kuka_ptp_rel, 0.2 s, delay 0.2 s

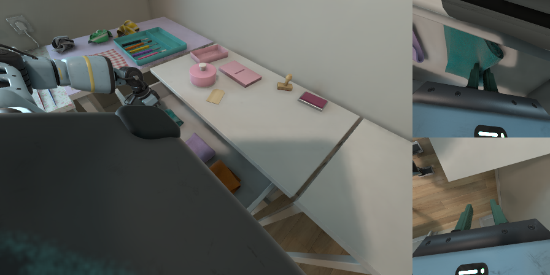R joints 148 61 -107 116 95 -83 -36, 496 -302 947, 19 0 -98, 98 -2 19, 40. L joints 130 103 -125 96 -77 53 -13, 345 587 707, 22 -23 -95, 0 97 -23, 11. Torso joints 337. Base. Head 50 54. Camera 184 56 1228, 38 45 -81, 77 -64 0

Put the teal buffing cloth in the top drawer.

L: PTP_REL {A1 0.00, A2 -0.05, A3 0.00, A4 -0.24, A5 0.02, A6 0.02, A7 -0.19}
L: GRIP(5.7)
